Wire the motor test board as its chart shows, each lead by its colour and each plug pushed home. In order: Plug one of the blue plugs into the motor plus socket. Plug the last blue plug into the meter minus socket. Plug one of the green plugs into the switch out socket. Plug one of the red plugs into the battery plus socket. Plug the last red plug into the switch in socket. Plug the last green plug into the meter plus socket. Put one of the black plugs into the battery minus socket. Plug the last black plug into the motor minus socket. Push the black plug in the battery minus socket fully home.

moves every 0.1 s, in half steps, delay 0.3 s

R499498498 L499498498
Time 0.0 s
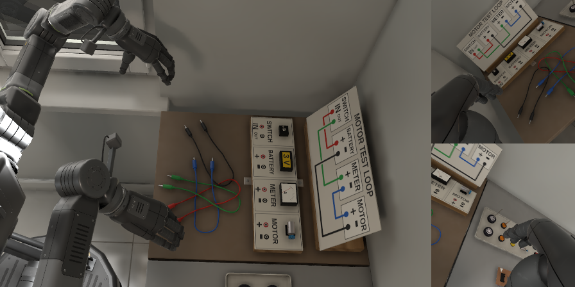C559 R482729334500600500598500480096t515488623i521606624m504606625r487607622l472604602e443691261 L471728432500600500402500520096t515512623i521394624m504394625r487393622l472396602e402733469

hold
L500504494498502501500
L503514489496504501500
L505526482495508504500
L506536475491512505500
L506548467487514506500
L506558460481516506500e482524497
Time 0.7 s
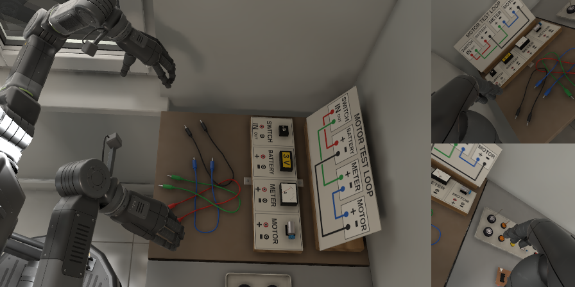C559 R482729334500600500598500480096t515488623i521606624m504606625r487607622l472604602e443691261 L471730431499600498402500522096t515512623i521394624m504394625r487393622l472396602e401734469

L503566453477516507500e480530498
L499572446473518509500e478532497
L495578439470518510500e478534497
L490578432463516508500e471536495
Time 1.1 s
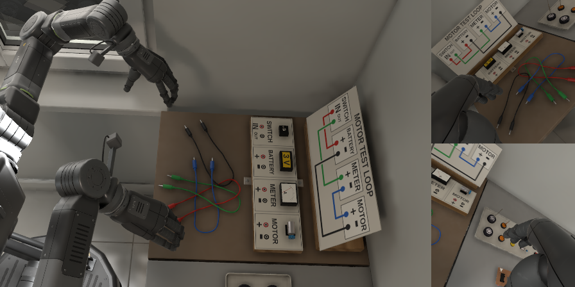C559 R482729334500600500598500480096t515488623i521606624m504606625r487607622l472604602e443691261 L473740424494599488405498532096t515512623i521394624m504394625r487393622l472396602e399736469

L486580425459512509500e470540493
L480570420454510509500e468538492
L474568416451506510500e469540489
L472560414449502511500e468544487
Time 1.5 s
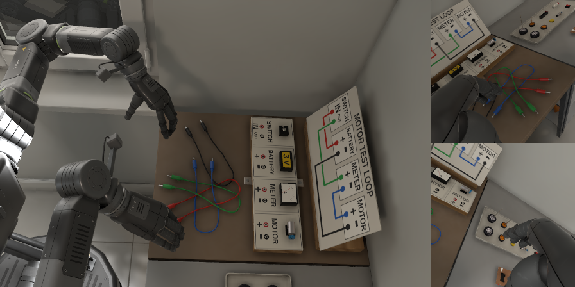C559 R482729334500600500598500480096t515488623i521606624m504606625r487607622l472604602e443692261 L472756410485593467410501543096t515512623i521394624m504394625r487393622l472396602e395743469

L472552414449498511500
L471544417449494512500
L472536421450488514500
L474530427452486516500e470542480
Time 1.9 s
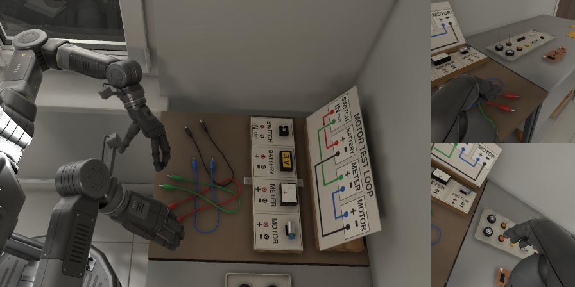C559 R482729334500600500598500480096t515488623i521606624m504606625r487607622l472604602e443691261 L467769392477576439411510545096t515512623i521394624m504394625r487393622l472396602e389750467

L476524434457484516500e473536482
L479520442461484515500e475532483
L481516447465484516500e477534480
L483512453471484516500e479528482
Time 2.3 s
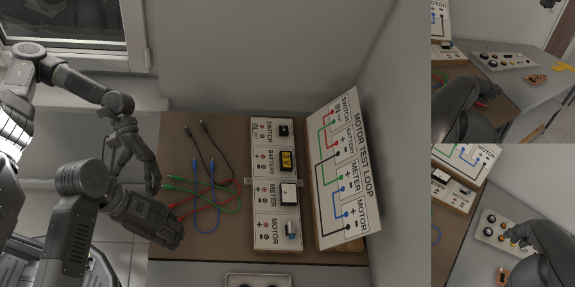C559 R482729334500600500598500480096t515488623i521606624m504606625r487607622l472604602e443691261 L462776376477549416407515534096t515512623i521394624m504394625r487393622l472396602e384759463

L485510461478486516500e482522485
L488510468481488513500e486518488
L490508476485490511500
L494504481490494508500
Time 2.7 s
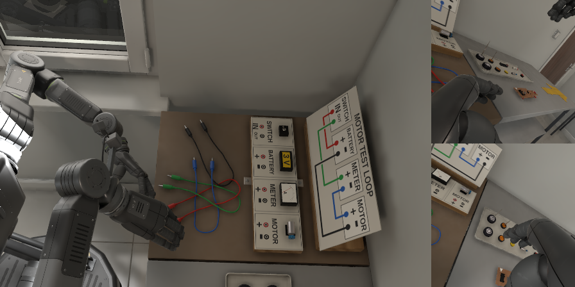C559 R482729334500600500598500480096t515488623i521606624m504606625r487607622l472604602e443691261 L458778365483526405403511521096t515512623i521394624m504394625r487393622l472396602e379765460

L496500489495496504500
hold
hold
hold
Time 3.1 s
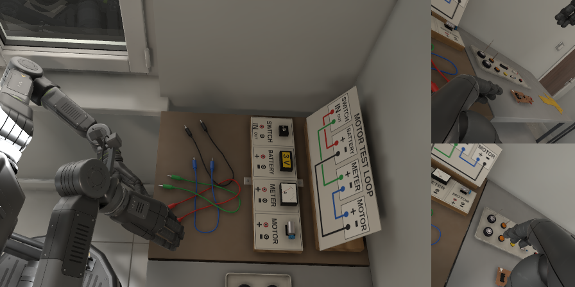C559 R482729334500600500598500480096t515488623i521606624m504606625r487607622l472604602e443691261 L457779361487515402401506514096t515512623i521394624m504394625r487393622l472396602e377768457

hold
hold
L499498496
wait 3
B501500503
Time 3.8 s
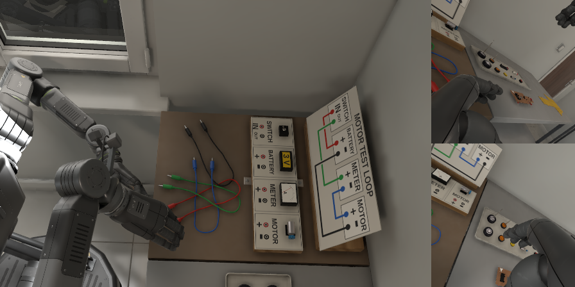C559 R482729334500600500598500480096t515488623i521606624m504606625r487607622l472604602e443691261 L457779361487515402401506514096t515512623i521394624m504394625r487393622l472396602e377769457

B503501511
L499498498 B506503522
B509504534
B511505545
B514506554
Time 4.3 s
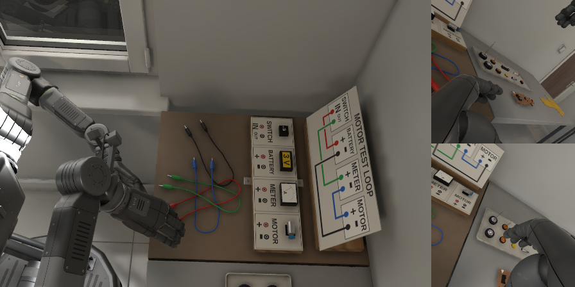C559 R482729336500600500598500482096t515488623i521606624m504606625r487607622l472604602e445691262 L457779362490515402401506512096t515512623i521394624m504394625r487393622l472396602e376769457

B516507563
B518508571
B519509575
B520510578
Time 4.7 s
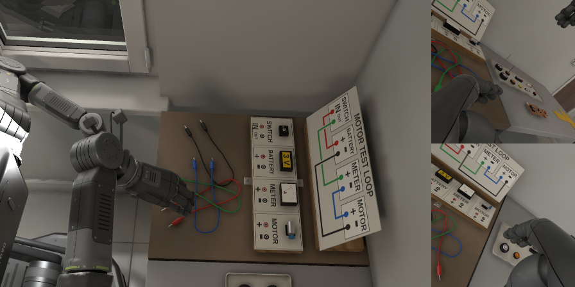C559 R486729353500600500600500496096t515488623i521606624m504606625r487607622l472604602e458691273 L458779375503515401400506498096t515512623i521394624m504394625r487393622l472396602e365769458

B521510580
B521510580
B520509578
B518509572
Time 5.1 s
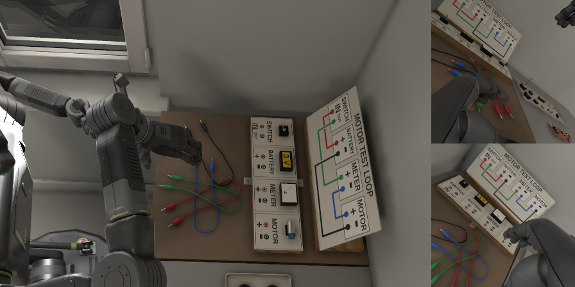C559 R489729381500600500598500518096t515488623i521606624m504606625r487607622l472604602e478691296 L456779396525515404403506475096t515512623i521394624m504394625r487393622l472396602e348769456

B517508567
B515507559
R499498496 B513506551
B510504540
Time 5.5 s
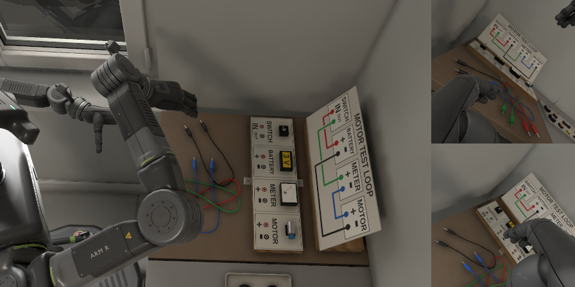C559 R484729408500600500592500540096t515488623i521606624m504606625r487607622l472604602e493691324 L449779416546515412411506454096t515512623i521394624m504394625r487393622l472396602e330769449

B508503530
B505502518
hold
hold
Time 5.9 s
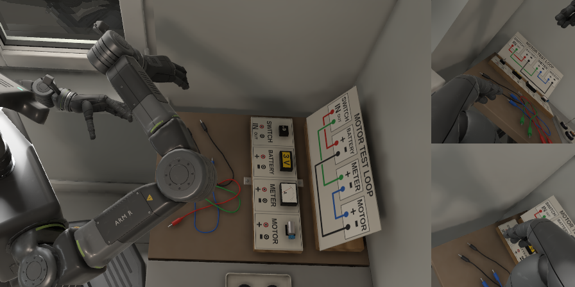C559 R478729425500600500585500552096t515488623i521606624m504606625r487607622l472604602e500691344 L442779427558515420419506442096t515512623i521394624m504394625r487393622l472396602e319769443

hold
hold
hold
hold
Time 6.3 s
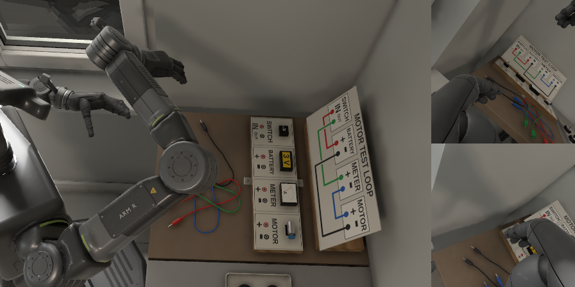C559 R477729427500600500584500554096t515488623i521606624m504606625r487607622l472604602e501691348 L441779428559515421420506441096t515512623i521394624m504394625r487393622l472396602e317769442

R501492497 L501492497e500506487
R499476496e492476496 L501478497e499508473
R498460494502500499500e487456492 L499460498e501504464
R498446494e484446490 L499448498502500499500e502494468
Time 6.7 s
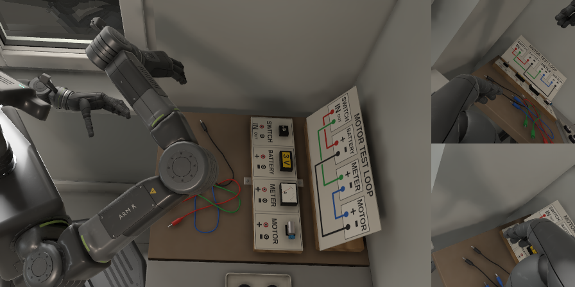C559 R477729427500600500584500554096t515488623i521606624m504606625r487607622l472604602e501691348 L441779428559515421420506441096t515512623i521394624m504394625r487393622l472396602e317769442

R499442496e483446493 L499442498e504486473
R500444500500500500500e484448495 L501444497e504480480
R503456501e488452496 L502454499e505478482
R504458499e490454495 L502456499e505476484
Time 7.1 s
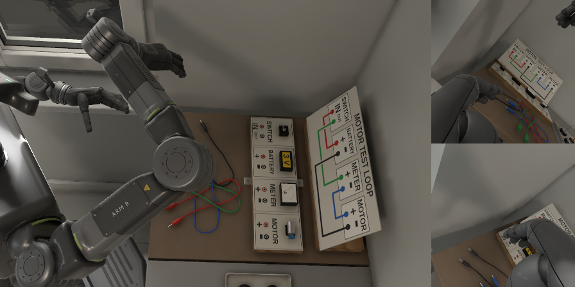C559 R477720426501600500584499554096t515488623i521606624m504606625r487607622l472604602e499684346 L441771428560515421420507441096t515512623i521394624m504394625r487393622l472396602e317769436

R504458499e492456494 L502458499e505476484
R504460499e492458496 L501460497e505476484
R504460499e493458498 L502460499e507476483
R502464499e493456498 L502462499e508476480
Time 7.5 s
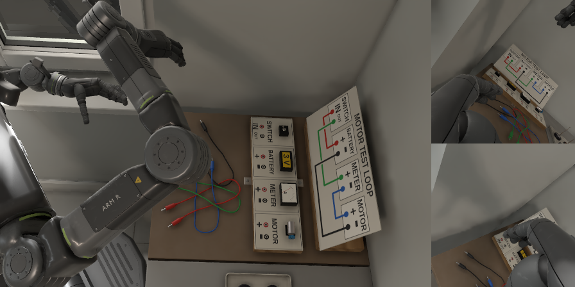C559 R477710426501600500584499554096t515488623i521606624m504606625r487607622l472604602e496674345 L441761428560515421420507441096t515512623i521394624m504394625r487393622l472396602e318764432

R502472499e495462497 L502472499498500501500e508482474
R504488499e498480501 Le508494479
R504498499499500503500e501496502
L504498499
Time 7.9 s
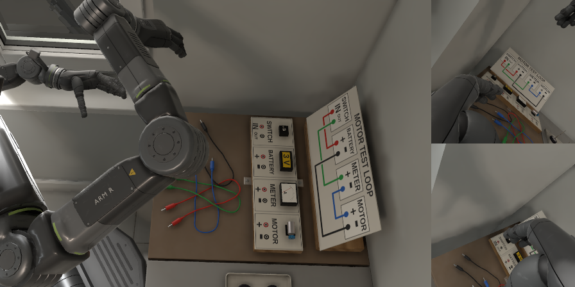C559 R477703427501600500584499554096t515488623i521606624m504606625r487607622l472604602e495665344 L441753428559515421420507441096t515512623i521394624m504394625r487393622l472396602e319759429

R502496499500500500500
hold
hold
Rm500499500
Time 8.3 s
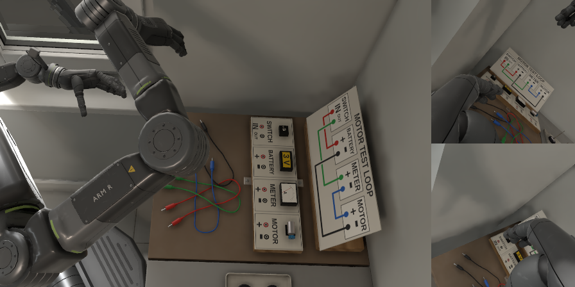C559 R477703427499600500584501554096t515488623i521606624m504606625r487607622l472604602e495663344 L441753428559515421420506441096t515512623i521394624m504394625r487393622l472396602e320759426

Ri498500500m500485500r500492501l500499501
Ri496500500m500453485r500462496l502480507
Ri495500500m501446465r502438470l505448498
Rm502461454r503449450l507439471
Ri498500500m502484466r503477453l505462452
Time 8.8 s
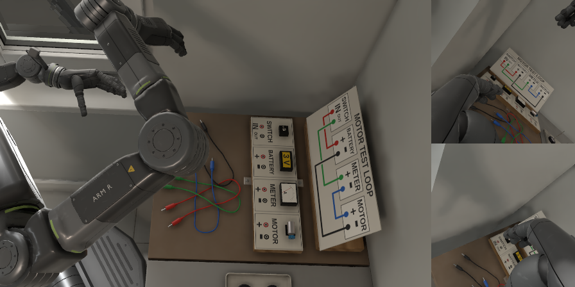C559 R477702427500600500584500554096t515488623i521606624m504601626r487604622l472604602e495663344 L441753428559515421420506441096t515512623i521394624m504394625r487393622l472396602e320759427

Rl502489465
Rr500500492l500501484
Rm500500499
hold
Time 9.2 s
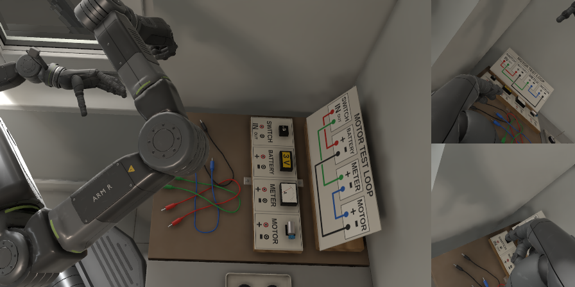C559 R477702427500600500584500554071t515488623i516604624m506544579r490540575l479538576e495662344 L441753428559515421420506441096t515512623i521394624m504394625r487393622l472396602e320759427

R496502501502500506500l500500499
R487510506506500511500
R479516513509500520500e507516502
R468522517514502529500e509520503
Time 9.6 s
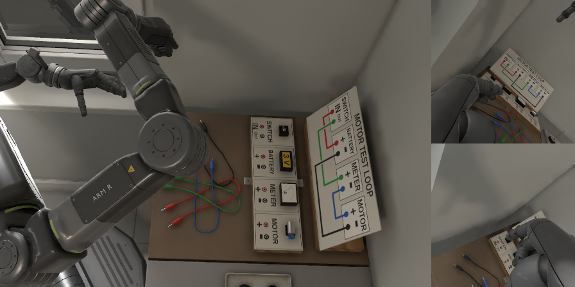C559 R477702427500600500584500554072t515488623i515606624m506543574r490540567l479539560e495662344 L441753428559515421420506441096t515512623i521394624m504394625r487393622l472396602e320759427

R457526523517504539500e513528502
R444528527518506549500e516536503
R433526528519508559500e518546505
R424516531522512568500e521554501
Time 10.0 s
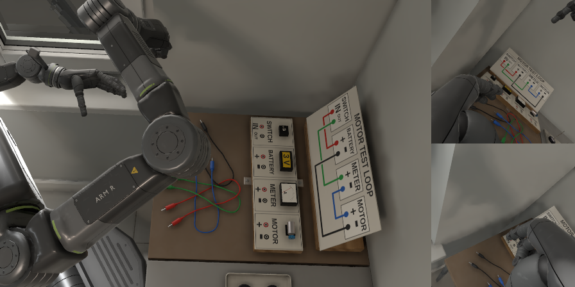C559 R473705429487599505584508554072t515488623i515606624m506543574r490540567l478539560e496665344 L441753428559515421420506441096t515512623i521394624m504394625r487393622l472396602e320759427

R420508531522516579500e521560501
R417496529519520589500e521566499
R418480527516524600500e522578497
R427462526512528608500e520584496
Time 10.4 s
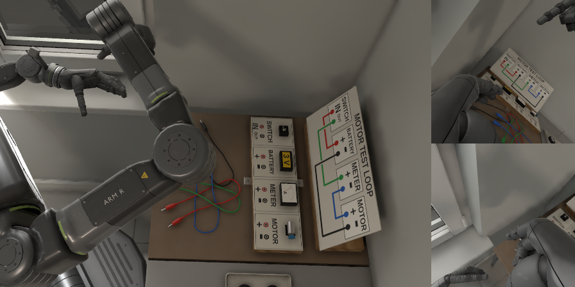C559 R457710436451585519579533552072t515488623i515606624m506543574r490540567l478539560e500674345 L441753428559515421420506441096t515512623i521394624m504394625r487393622l472396602e320759427

R443446525505532618500e516588492
R465434522499532626500e512592492
R487420517494532635500e508596487
R513416513488530643500e503602484
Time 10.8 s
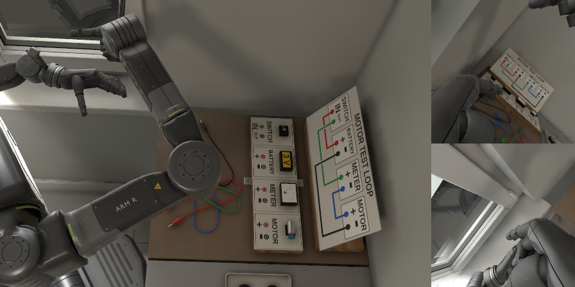C559 R439705443414535537550573546072t515488623i515606624m506543575r490540567l478539560e504688345 L441753428559515421420506441096t515512623i521394624m504394625r487393622l472396602e320759427

R545414508483528649500e496604482
R575426505479524654500e491608478
R602442498476518659500e484610476
R625466489477514661500e477608474
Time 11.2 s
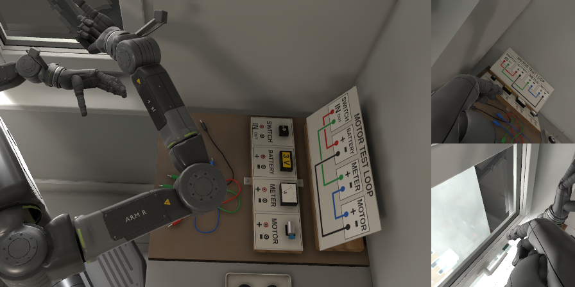C559 R435687447428461557480591537072t515488623i515606624m506543575r490540567l478539560e506706342 L441753428559515421420506441096t515512623i521394624m504394625r487393622l472396602e320759427

R642494483480510662500e469606470
R651526478484508663500e462604468
R653562473488506662500e456600468
R646592465492508656500e452596463
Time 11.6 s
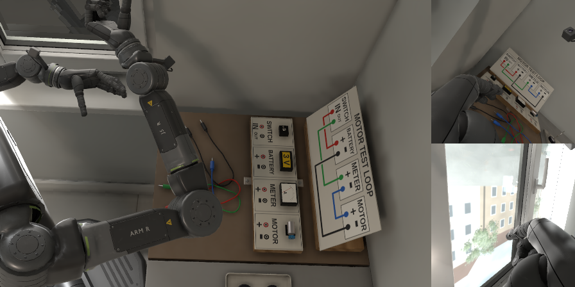C559 R457674449503433574411533532072t515488623i515606624m506543575r490540567l478539560e503727337 L441753428559515421420506441096t515512623i521394624m504394625r487393622l472396602e320759427

R633616456496510655500e449588460
R614638450501512649500e446582459
R595652444502516642500e445574459
R572658438503522632500e445566459
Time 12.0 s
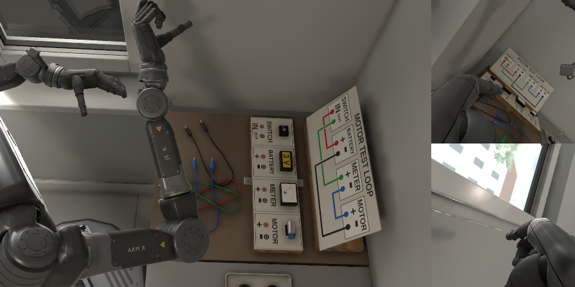C559 R489687444559482579431439538072t515488623i515606624m506543575r490540567l478539560e496746330 L441753428559515421420506441096t515512623i521394624m504394625r487393622l472396602e320759427

R553660432503526623500e446556459
R538658429503530613500e449548460
R526650426500534603500e451542461
R511640425498536591500e455534464
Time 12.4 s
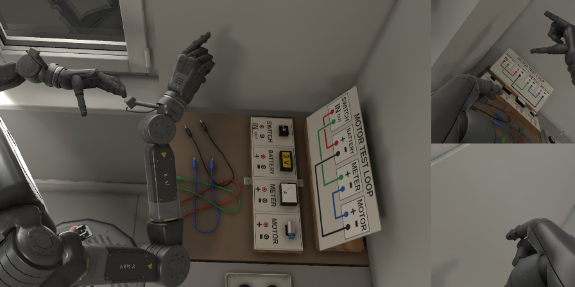C559 R509719434553543573517410541072t515488623i515606624m506543575r490540567l478539560e486760321 L441753428559515421420506441096t515512623i521394624m504394625r487393622l472396602e320759427

R499626427497534581500e460528467
R490612432496532571500e463524470
R486592439497530560500e468520475
R482576445495528550500e472514480
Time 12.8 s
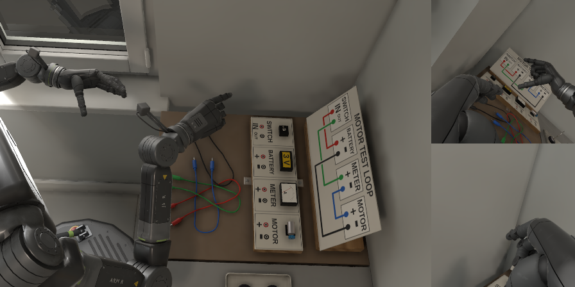C559 R513750419525572564579447529072t515488623i515606624m506543575r490540567l478539560e476769313 L441753428559515421420506441096t515512623i521394624m504394625r487393622l472396602e320759427

R484562452494524540500e477510482
R500550462492518526500e487504487
R518536471490514514500e499500492
R519522481491508505500 L502500499
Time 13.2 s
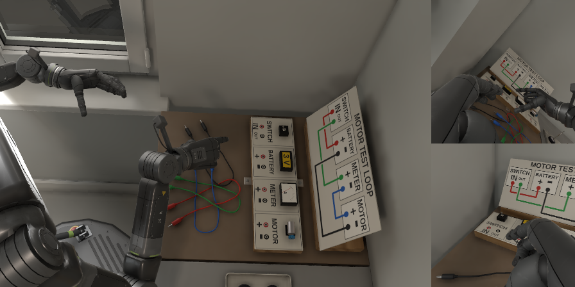C559 R509770406504580560599487511072t515488623i515606624m506543575r490540567l478539560e469773306 L441753428559515421420506441096t515512623i521394624m504394625r487393622l472396602e320759427

R512508492
hold
hold
hold
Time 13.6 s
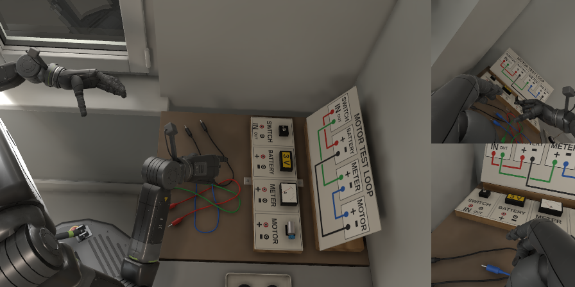C559 R510778400500584555600500501072t515488623i515606624m506543575r490540567l478539560e468774304 L441753428559515421420506441096t515512623i521394624m504394625r487393622l472396602e320759426

hold
R502500499
hold
R504500499
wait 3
R502518499t500505501i500496501
R502538499501502502500t500510502i500490502
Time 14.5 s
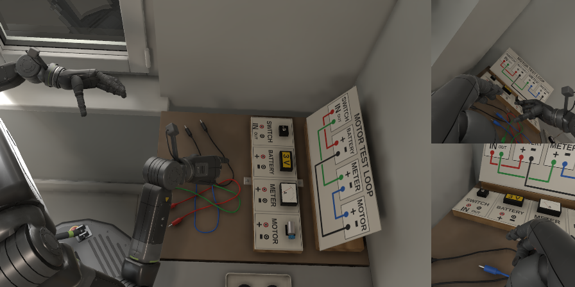C559 R511778400500584554600500501072t515488623i515606624m506543575r490540567l478539560e468774304 L441753428559515421420506441096t515512623i521394624m504394625r487393622l472396602e320759426

R500550500t500512501i500488501
R500546500t500511499i500487495
R502530499t500510494i500489491
Rt500510488i501488484
Rt501511484i501489487
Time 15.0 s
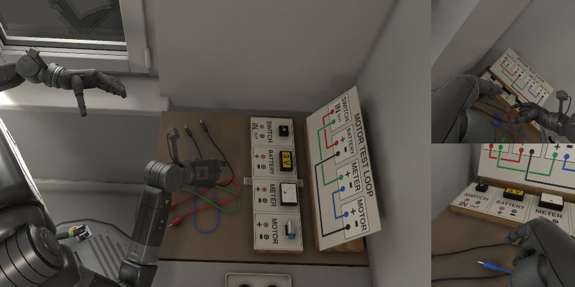C559 R511785400500584554600501500057t515497625i515595626m506543575r490540567l478539560e466775303 L441753428559515421420506441096t515512623i521394624m504394625r487393622l472396602e320759426

Rt501510488i501490493
Rt501512493i501491498
Rt501510498i501495500
Rt501509500i501495500
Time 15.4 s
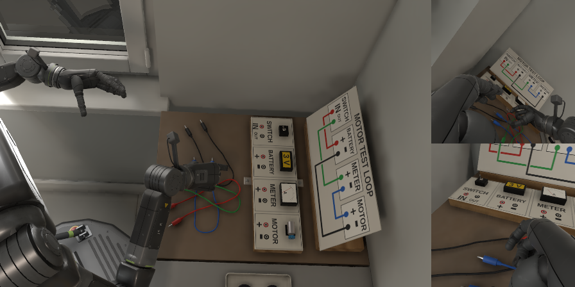C559 R511788400500584555600500500033t516512613i516577610m506543575r490540567l478539560e464775302 L441753428559515421420506441096t515512623i521394624m504394625r487393622l472396602e320759426

Rt499499500i500497499m500500499r500500499
Rt500504498i501491496m500500497r500500497l501501498
Rt500498499i500499500m500501500r500501500l501500500
Rt501502500m500500501r500500501
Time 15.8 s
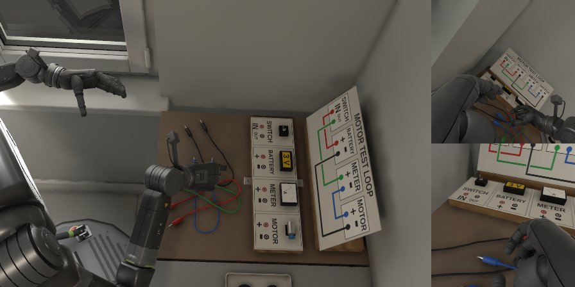C559 R511788400500584555600500500016t517525607i517569608m506543575r490540567l478539560e464775302 L441753428559515421420506441096t515512623i521394624m504394625r487393622l472396602e320759426

R508504504t500504499i500497500m500500501r499500500l500500499
R520512515500502500500t500502501i500501501m500500501r499500500l499500500
R529524524500504500500l500500501
R532540527500506500500t500499501r500500501l500500501e506498525
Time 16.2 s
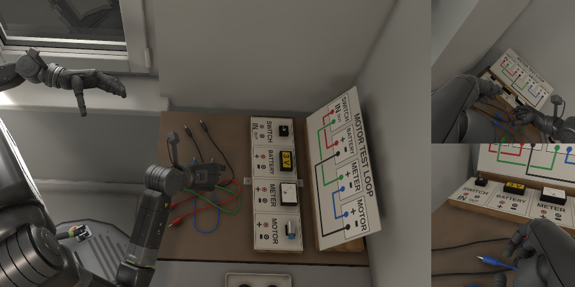C559 R511788400500584555600500500014t517526606i518565607m506544574r490540566l479539560e464775302 L441753428559515421420506441096t515512623i521394624m504394625r487393622l472396602e320759426

R528548522500506500500
R519542513
R508530506
R503520501
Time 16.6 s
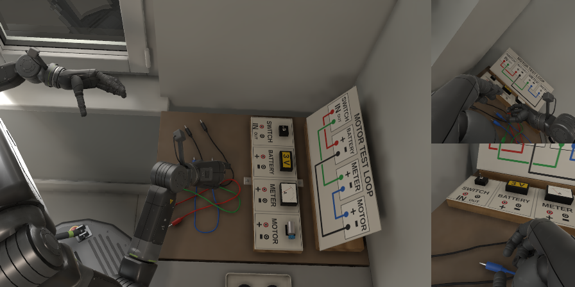C559 R515793404501584554600500497012t517528607i518566608m506544574r489540566l478539560e465775306 L441753428559515421420506441096t515512623i521394624m504394625r487393622l472396602e320759426

R502514499
Rl501500500
hold
hold
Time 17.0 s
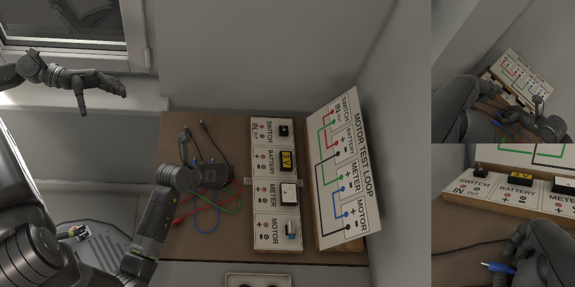C559 R518800406502584554600500496012t517528607i518566608m506544575r490540566l478539560e464775308 L441753428559515421420506441096t515512623i521394624m504394625r487393622l472396602e320759426

hold
hold
Rr501500500
Rt500505500i500495500
